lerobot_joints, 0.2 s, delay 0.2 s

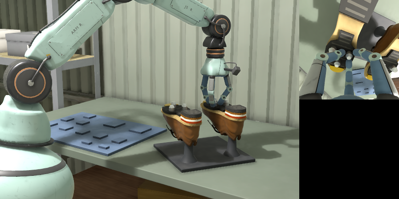R joints 30 34 75 5 63 -169, 493 -292 952, 0 0 -100, -72 69 0, 24, tips 0 -20 147, 17 10 146, -17 10 146. Torso joints 232. Base. Camera -780 -982 1295, 78 59 -23, 60 -80 -1
{"j1.pos": 30.3, "j2.pos": 33.6, "j3.pos": 75.3, "j4.pos": 5.4, "j5.pos": 63.0, "j6.pos": -168.7, "grip.pos": 17, "thumb_x.pos": 0.0, "thumb_y.pos": -19.9, "thumb_z.pos": 146.5, "index_x.pos": 17.2, "index_y.pos": 9.8, "index_z.pos": 146.5, "middle_x.pos": -17.3, "middle_y.pos": 9.5, "middle_z.pos": 146.4, "t1.pos": 232.3, "forward.pos": 0.0, "left.pos": 0.0, "turn_left.pos": 0.0}

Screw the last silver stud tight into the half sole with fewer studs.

{"j1.pos": 30.3, "j2.pos": 33.6, "j3.pos": 75.3, "j4.pos": 5.4, "j5.pos": 62.9, "j6.pos": -168.0, "grip.pos": 11, "thumb_x.pos": 0.0, "thumb_y.pos": -14.9, "thumb_z.pos": 146.5, "index_x.pos": 13.2, "index_y.pos": 7.8, "index_z.pos": 146.5, "middle_x.pos": -13.3, "middle_y.pos": 7.5, "middle_z.pos": 146.4, "t1.pos": 232.4, "forward.pos": 0.0, "left.pos": 0.0, "turn_left.pos": 0.0}
